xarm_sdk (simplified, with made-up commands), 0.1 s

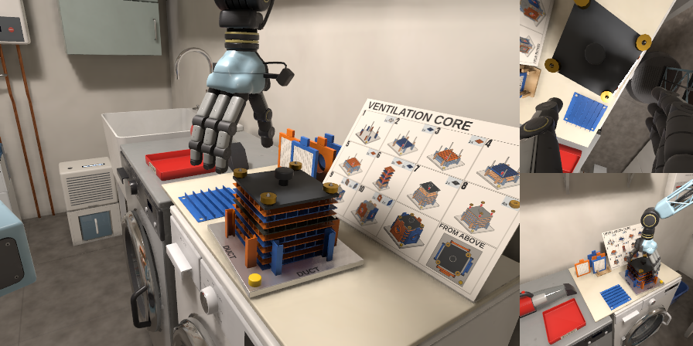R 549 -83 213, 0 0 -100, -100 -8 0, 151, tips 0 -89 176, 30 86 179, 0 85 179, -30 87 178. Base. Camera 92 -519 402, 71 60 -36, 65 -76 3
arm.set_servo_cartesian([548.5, -82.8, 213.5, 179.9, 0.1, -85.6])
arm.set_gripper_position(841)
arm.move_thumb(0.0, -89.1, 176.3)
arm.move_index(30.3, 86.0, 178.6)
arm.move_middle(0.0, 84.9, 178.7)
arm.move_ring(-30.3, 86.6, 178.4)
base.move(0.0, 0.0, 0.0)

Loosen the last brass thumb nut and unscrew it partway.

arm.set_servo_cartesian([548.8, -82.9, 213.4, 179.9, 0.0, -107.4])
arm.set_gripper_position(742)
arm.move_thumb(0.0, -78.9, 175.8)
arm.move_index(30.3, 76.1, 178.0)
arm.move_middle(0.0, 75.0, 178.2)
arm.move_ring(-30.3, 76.5, 177.9)
base.move(0.1, 0.0, 0.0)
